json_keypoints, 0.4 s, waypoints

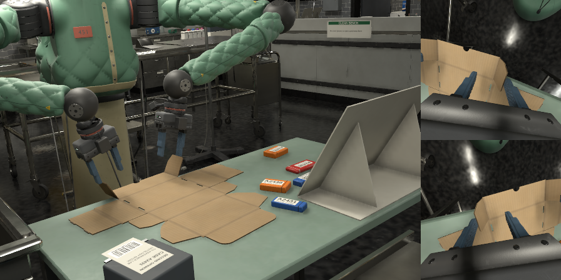R 722 -121 74, -7 23 -97, -31 92 25, 62. L 654 84 75, 9 -24 -97, -31 92 -26, 61. Base. Camera 1934 -335 504, -88 38 -28, 41 91 -6
{"right": {"points": [730.5, -148.9, 190.8, 734.1, -158.3, 64.4, 709.0, -83.1, 84.6]}, "left": {"points": [643.3, 113.2, 191.0, 641.0, 121.1, 64.6, 666.0, 46.9, 85.4]}, "base": [0.0, 0.0, 0.000]}

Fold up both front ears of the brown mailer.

{"right": {"points": [723.1, -118.8, 171.4, 720.5, -112.2, 45.0, 696.5, -41.5, 74.8]}, "left": {"points": [656.4, 84.3, 172.8, 658.9, 76.7, 46.6, 682.1, 6.5, 76.4]}, "base": [0.1, 0.0, 0.000]}
